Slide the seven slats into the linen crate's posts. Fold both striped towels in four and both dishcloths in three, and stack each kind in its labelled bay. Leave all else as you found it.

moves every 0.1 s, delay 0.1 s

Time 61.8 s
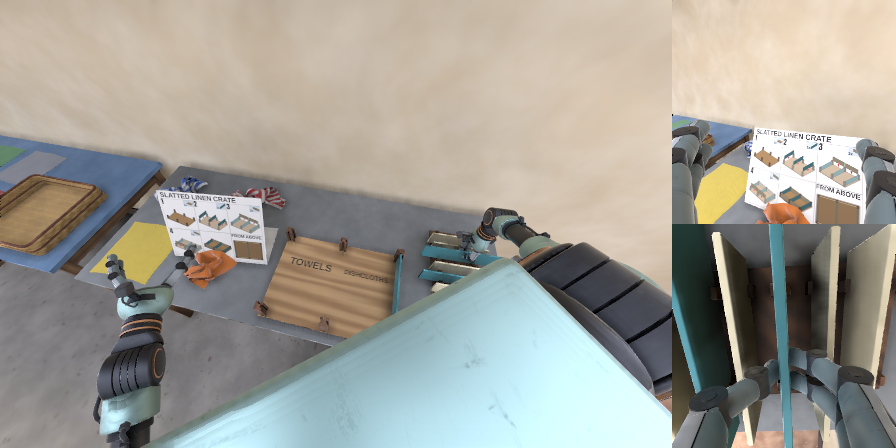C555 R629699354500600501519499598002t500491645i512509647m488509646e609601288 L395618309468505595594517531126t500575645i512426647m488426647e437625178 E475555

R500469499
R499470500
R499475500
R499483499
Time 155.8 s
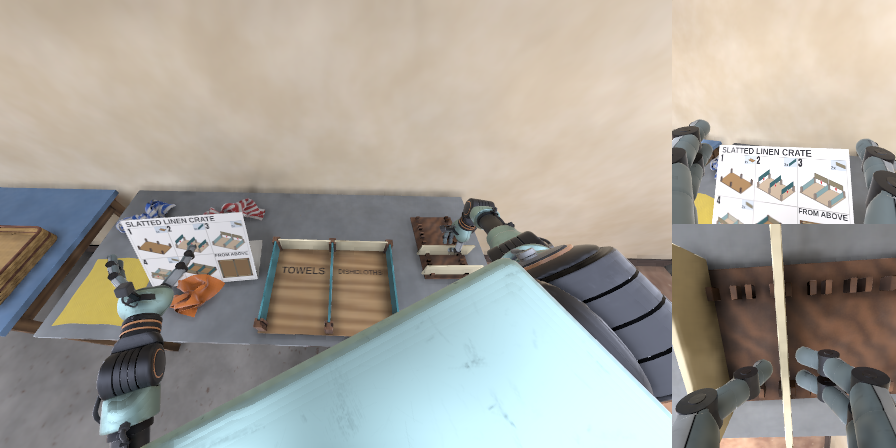C555 R618705365500600500500500600021t500481646i512519646m488518646e596606300 L395618308468505594594517531126t500575645i512426647m488426647e437624178 E475555

R499512499
R500507499
hold
hold
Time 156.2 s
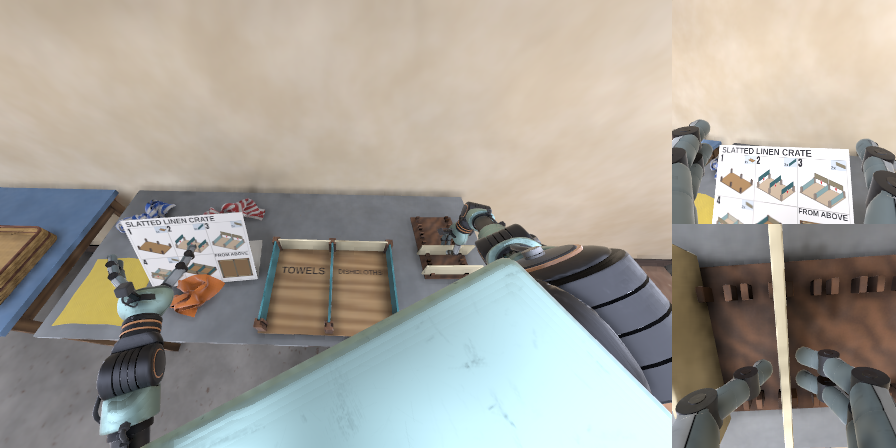C555 R618709365500600500500500600021t500481646i512519646m488518646e591606305 L395618308468505594594517531126t500575645i512426647m488426647e437624178 E475555

hold
Rt500505499i500496500m500497500
Rt500506499i500495500m500496500
Rt500506500
Rt500505500i500495500m500496500
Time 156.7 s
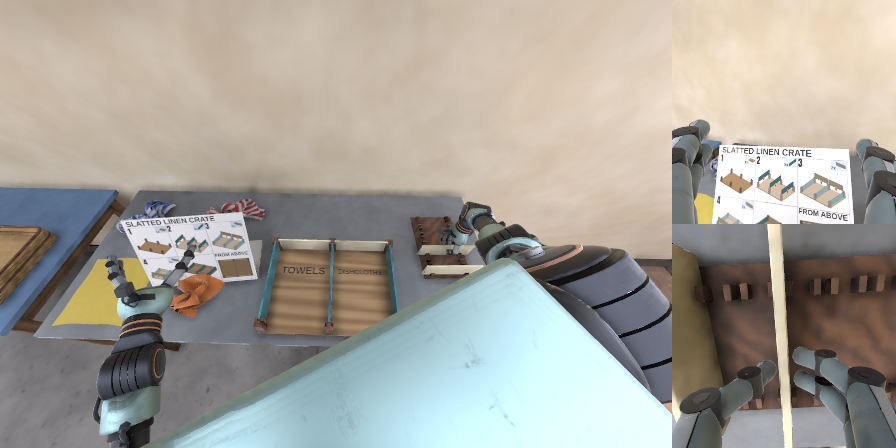C555 R618709365501600500500500600013t500485645i512515647m488516646e591606305 L395618308468505594594517531126t500575645i512426647m488426647e437624178 E475555

Rt500504500i500495500m500496500
Rt500505500i500495500m500496500
Rt500502500i500498500m500496500
Rt500501500m500501500
Rt500511495i500491496m500492497
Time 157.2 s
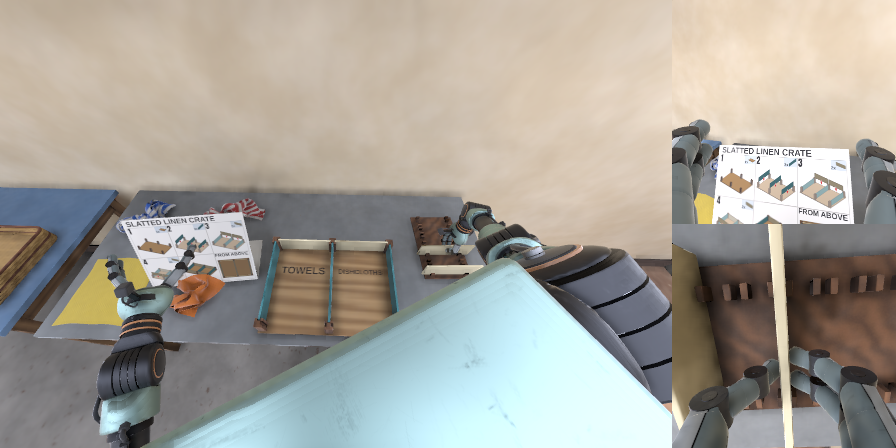C555 R618709365501600500500500600006t500489646i512512647m488512647e591606305 L395618308468505594594517531126t500575645i512426647m488426647e437625178 E475555

Rt500522488i500482492m500484493
Rt500529482i500476488m500477489
Rm500478489
hold
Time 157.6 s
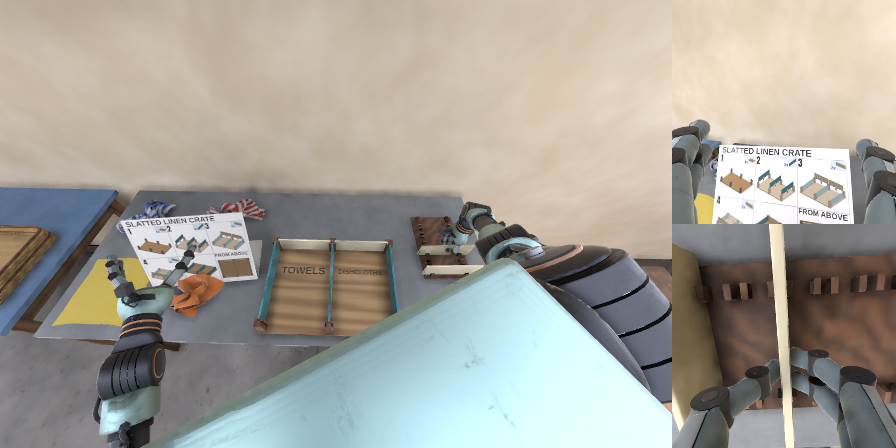C555 R618709365501600500500500600002t500491645i512510646m488511646e591606305 L395618308468505594594517531126t500575645i512426647m488426647e437624178 E475555

hold
R500495499
R500490499
R500482499
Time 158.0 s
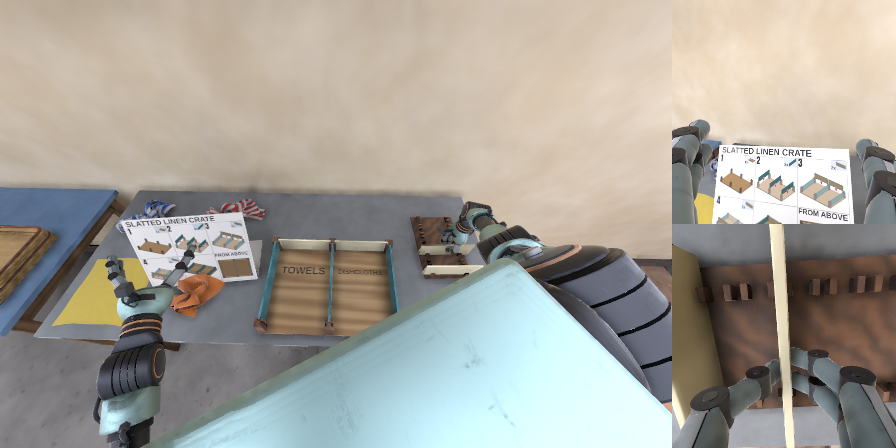C555 R618708365501600500500500600002t500492645i512510646m488510646e592606304 L395618308468505594594517531126t500575645i512426647m488426647e437624178 E475555

R500476499
R500469499500499501500
R499465499
R496462498
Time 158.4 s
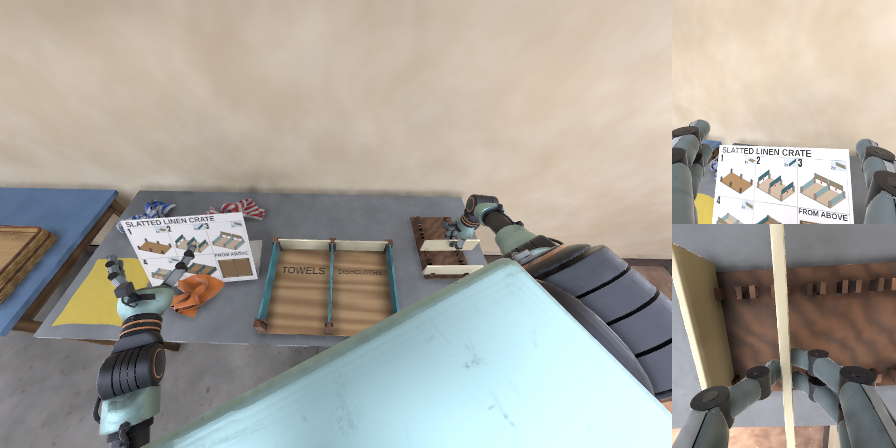C555 R618697365500600500500500600002t500492645i512510646m488511646e601604296 L395618308468505595594517531126t500575645i512426647m488426647e437625178 E475555

R493462496
R489474494
R487488494
R484496493500501501500
